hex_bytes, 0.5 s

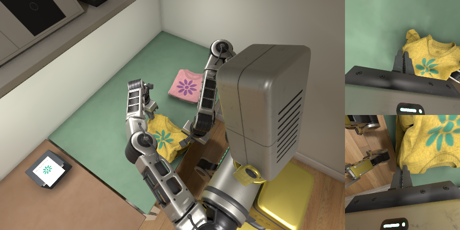R 71 766 319, -14 99 9, -82 -16 54, 4. L -123 766 446, 18 98 -11, 82 -21 -54, 4. Base. Camera 1595, -2 86 51, 100 2 0

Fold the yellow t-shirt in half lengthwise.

92C85A5E3858803808FFF6CF8515E28767FF7FDFF0800800800
